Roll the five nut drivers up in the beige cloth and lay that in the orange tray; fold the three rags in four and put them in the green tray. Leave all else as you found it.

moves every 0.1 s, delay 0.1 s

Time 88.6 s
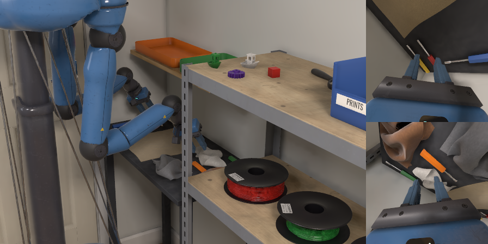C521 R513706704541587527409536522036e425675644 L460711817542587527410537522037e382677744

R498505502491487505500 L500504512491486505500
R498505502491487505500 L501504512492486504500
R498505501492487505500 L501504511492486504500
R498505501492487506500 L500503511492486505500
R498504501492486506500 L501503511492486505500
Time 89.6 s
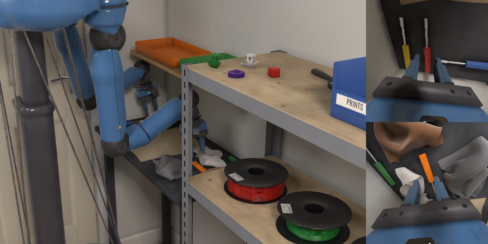C521 R511711705512599510408514464036e442677656 L461715830514598511409517461037e401673765

R499503500494490504500 L501502507494490503500
R499502500496493503500 L500501505496493502500
R499501500497496502500 L500500503497496501500
L500500501499498501500
hold
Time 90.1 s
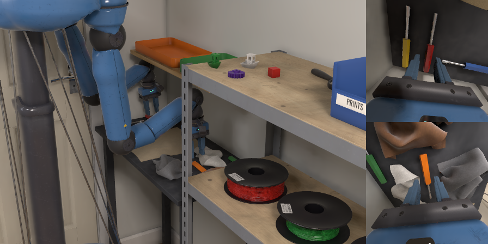C521 R510713706506600503412507453036e445677658 L461716833509599505414510450037e405671770

hold
hold
R502502496 L500501500
R504505492500500501500 L499503500499499501500
R508510486499501502500 L499507500498499502500
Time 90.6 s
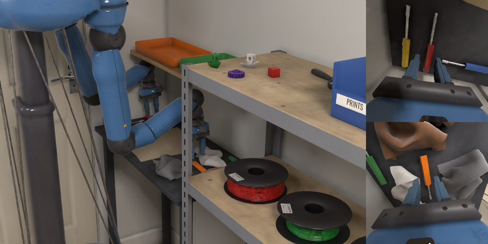C521 R511714704505600503412506453036e445677658 L461717833508600505414509449037e405671770

R511514482499502502500 L499509500498499503500
R511516482499501502500 L499511500498498504500
R509517484498501502500 L499512500498498504500
R506516489498501502500 L499513500498499503500
R503514494 L500512499499500502500
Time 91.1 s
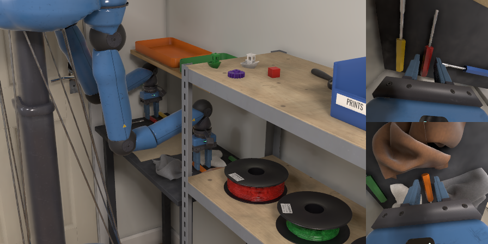C521 R516723695501600501411501455036e446676658 L461723833501600501415502447037e407670772

R501510497 L500508499
R500506499 L500505500499500501500
R499503500500500501500
R499501500 L500500500500500500500
hold
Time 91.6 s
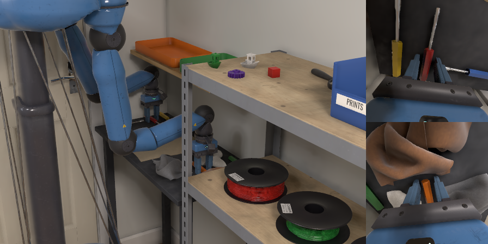C521 R516726695500600500411500455036e446676657 L461726833500600500415500447037e408670773

hold
R500499500500500500464 L499500500500500500463
hold
R500500500
hold
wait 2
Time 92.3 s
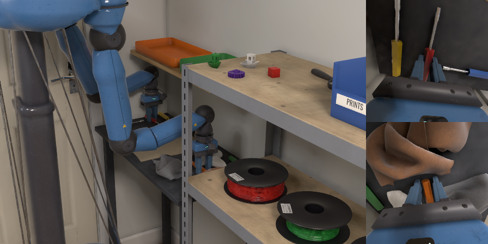C521 R516726695500600500411500455020e446676658 L460726833500600500415500447020e408670773

hold
hold
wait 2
R500494500500500499500 L500496499
R499488500501500498500 L500492498501500499500
R498480502502500496500 L500486497501500498500
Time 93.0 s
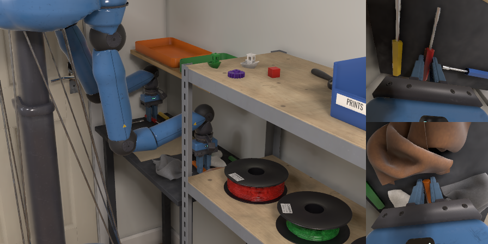C521 R516723695501600501411501455019e446677657 L461724832500600500415501447020e407670772

R498475504503499495500 L500482493501500498500
R496478507502499496500 L501484485
R493485511501500498500 L504489477500501499500
R491492515501500499500 L506495470
R489497517501499500500 L507498465500501500500
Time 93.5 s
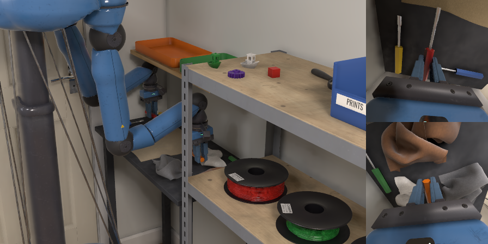C521 R513714700508600504411509454019e444677657 L462717822503600502415503447020e404673766

R488499517 L507499462500501500500
R488499518 L507499462500502500500
R489499518 L507499462
R489499518 L507499462
R489499518500499500500 L507500463499501500500
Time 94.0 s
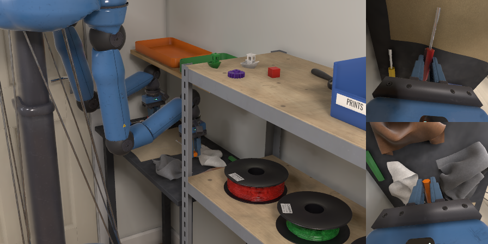C521 R507713710507600504412508454019e444677658 L466717801503600502414504449020e399675756

R488499518 L507500463499502500500
R488499517 L508502463
R489499517 L508505464499501501500
R489499516501499500500 L508508469499501502500
R490500514 L507511475498501502500
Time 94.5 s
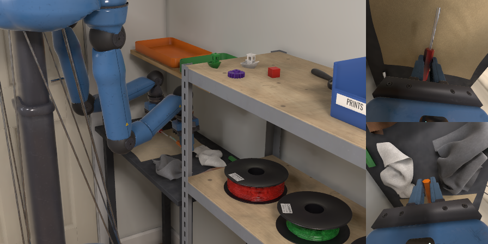C521 R501713719508600504413509452019e444676660 L470719781501600501413502451020e397676752

R492501511 L505513485
R494501508 L503512493
R496501505 L501509497
R498500502 L500506499500500500500
R499500501
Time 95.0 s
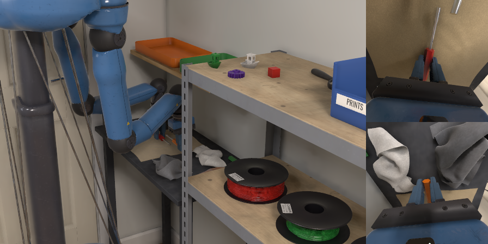C521 R498714723508600505413509452019e445676661 L472725777500600500412500452020e397676751

hold
hold
hold
L500500500500500500515
hold
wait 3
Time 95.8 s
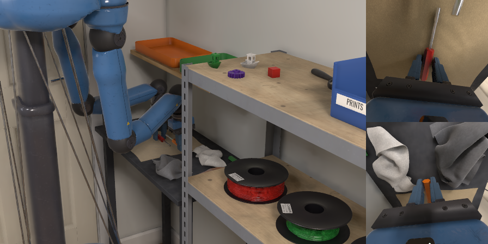C521 R498714724508600505413509452019e445676661 L472725777500600500412500452035e397676751

hold
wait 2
L499495500
L499490502
R499499502 L499486507501500499500
R497499505 L499484513501500498500
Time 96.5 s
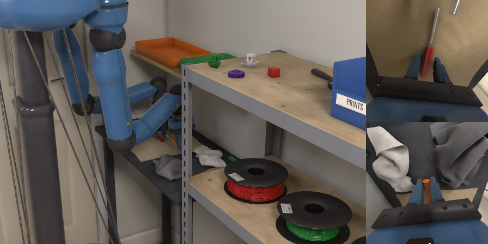C521 R498714724508600505413509452019e445676661 L471721778501600501412501452035e397676751

R494500509499500501500 L498488522
R492500512 L498493530501500499500
R492500513500500501500 L497496534501500499500
R491500514 L497498536501500499500
R491500514500500501500 L497499537501501499500
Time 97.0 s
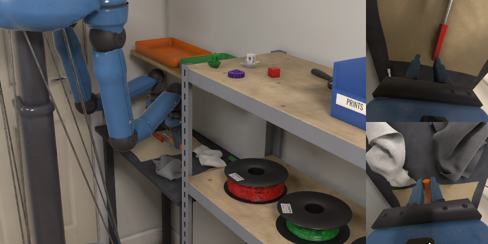C521 R494714730506600504413507452019e446676664 L470718795503600502412504452035e400675755

R491500515 L497499537501501499500
R491500515500500501500 L497500537501500499500
R490501514 L498500537501500499500
R491501514499500501500 L500499537501500499500
R491502515499500502500 L502500536501500499500
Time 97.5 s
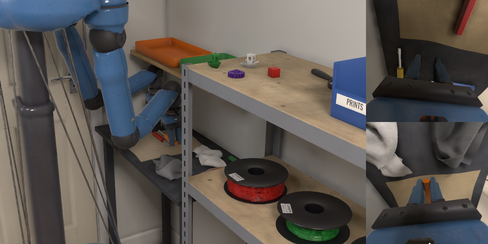C521 R488714738505600502412505452019e448675669 L469717815505600502412506453035e405673764

R490505515 L505501535
R491506514500500502500 L508501535501500500500
R491507514499500502500 L509501535
R491508514499500502500 L509503533
R493509511 L507505527
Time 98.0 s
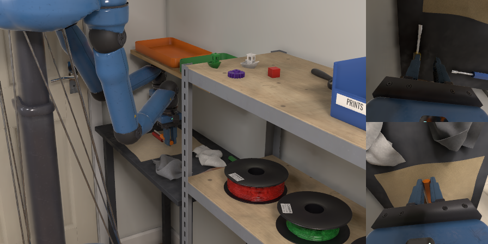C521 R483718747501600501412501452019e449674675 L474719835506600503412506453035e414666777

R495510508500500501500 L505508519500500501500
R497511504 L503511511499500502500
R498512502500500501500 L501512504499500503500
R499510500 L500509500
R500506500 L501505500500500501500
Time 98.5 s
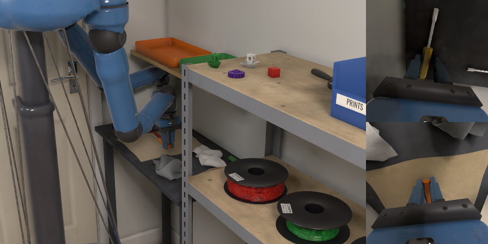C521 R482725749500600500412500452019e449673677 L475724841502600501412502453035e419662782

L500503500
hold
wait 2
R500500500500500500515 L500500499500500500465
hold
hold
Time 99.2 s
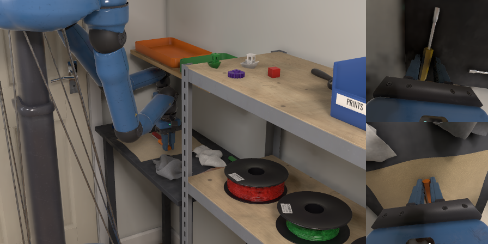C521 R482725749500600500412500452019e449673677 L475725841501600501412502453035e419662782

L499499500
hold
hold
hold
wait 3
R500494499500500499500
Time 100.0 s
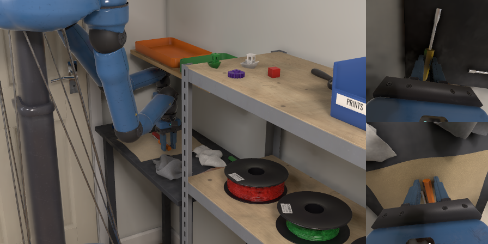C521 R482725749500600500412500452034e449673677 L475725841501600501412502453020e419662782

R501488499501500498500
R504482498502500496500
R509477496503500495500
R517479492503500495500
R524486488502500496500
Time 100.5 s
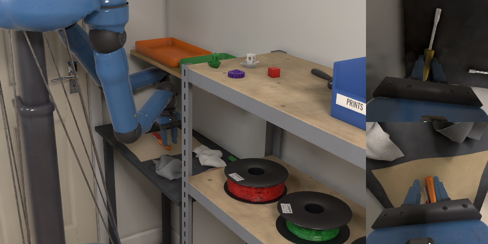C521 R485716748506600504413507452034e448674674 L475725841501600501412502453020e419662782

R530491485502500496500
R534493483502501496500
R536495483502501496500
R536496484502500496500
R535498485
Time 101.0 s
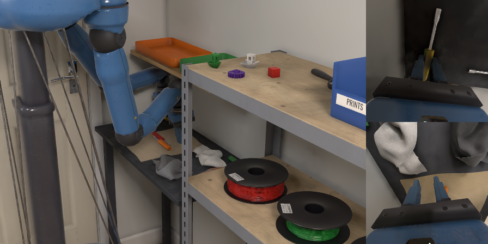C521 R503712739513599508413515453034e451674671 L475725841501600501412502453020e419662782

R535499487501501499500
R536499487
R536500487
R536500487
R536500487
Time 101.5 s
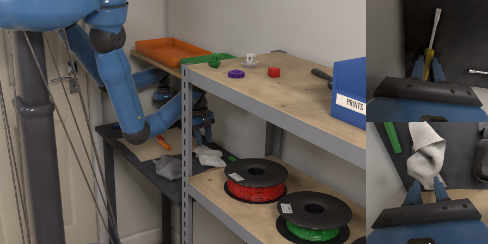C521 R523712731514599509413517454034e459672673 L475725841501600501412502453020e419662782

R536501487500501500500
R534503487499501500500
R529506488498501501500
R524510489498501503500
R516510491498501503500
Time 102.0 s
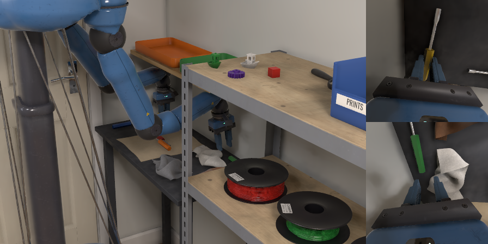C521 R541714724512599507412514455034e470668675 L475725841501600501412502453020e419662782

R508508494498500502500
R503504498499500501500
hold
R499500500
hold
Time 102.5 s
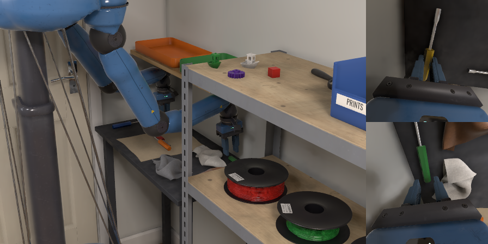C521 R545717722509599505411511455034e473667676 L475725841501600501412502453020e419662782

R500500500500500501500
R501504499499500502500
R501509498498500503500
R501514498497501504500
R501516498497501505500
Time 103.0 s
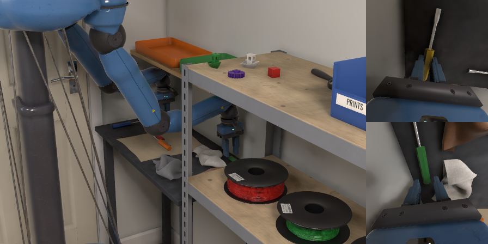C521 R545721722505600503411506455034e475666677 L475725841501600501412502453020e419662782

R501513499
R500508500
R500503500500500500500
hold
hold
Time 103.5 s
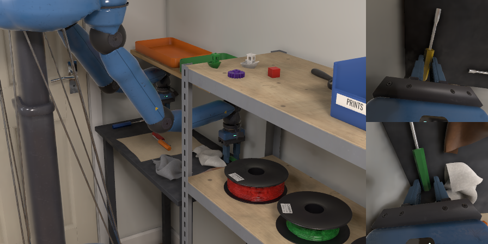C521 R545726722502600501410502455034e477665678 L475725841501600501412502453020e419662782

R500500500500500500465
hold
hold
hold
hold
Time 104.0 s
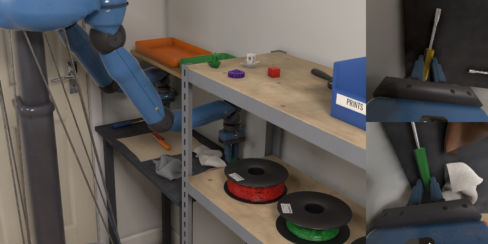C521 R545726722501600501410502455019e477665678 L475725841501600501412502453020e419662782

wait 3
R500494499501500499500
R499487500502499497500
R496479501503499495500
R492475502504500493500
R485477506503500494500 L500499500
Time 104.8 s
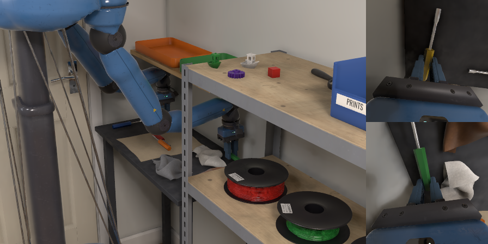C521 R544719722508600505411509455019e472668675 L475725841501600501412502453020e419662782

R476484511502500496500
R470490515502499497500
R466494516
R465497518
R466498520500500500500
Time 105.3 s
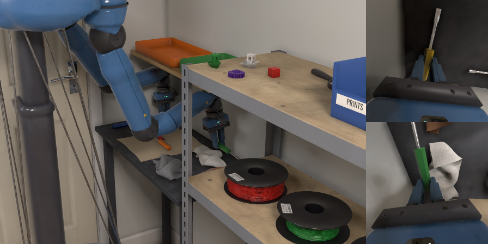C521 R529712729514599508412516455019e461672673 L475725841501600501412502453020e419662782

R466499521
R467501521499499501500
R467501522499499502500
R467501523
R467501522499500502500
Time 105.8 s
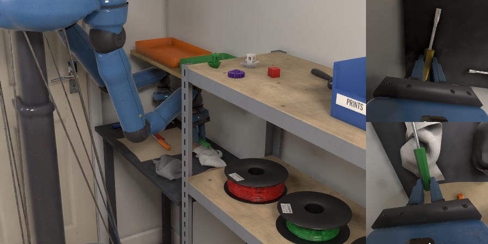C521 R511712741513599507412515454019e455672676 L475725841501600501412502453020e419662782

R467501522499499503500
R467500523
R467501522499500502500
R467501522499500502500
R467500522499499502500
